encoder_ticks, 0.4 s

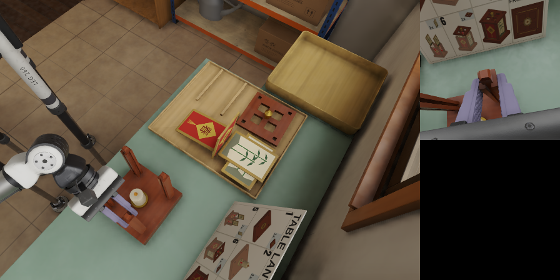R joints 41 86 -75 125 -125 85 64, 752 178 201, 67 21 -71, 29 -96 0, 21. Torso joints 641. Base. Camera 960 225 875, -33 31 -89, 62 78 4
2517,3029,1193,3476,623,3015,2778,21,641,0,0,2048

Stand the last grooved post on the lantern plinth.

2521,3015,1172,3480,600,3003,2781,0,641,0,0,2048
